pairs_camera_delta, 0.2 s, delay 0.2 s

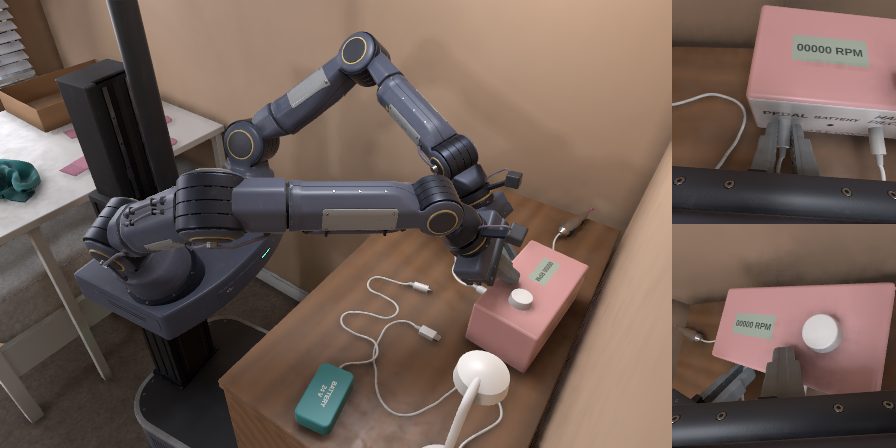R 294 86 803, 68 51 53, -36 86 -37, 0. L 332 67 920, 50 86 11, -67 46 -59, 13. Base. Camera 675, 1 -78 -63

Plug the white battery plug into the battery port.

R: position x=+1 y=+15 z=+11 rotation rx=-0.2 ry=-1.1 rz=+1.3 | L: position x=-1 y=+0 z=+0 rotation rx=-0.1 ry=+0.1 rz=+0.1 grip=+21
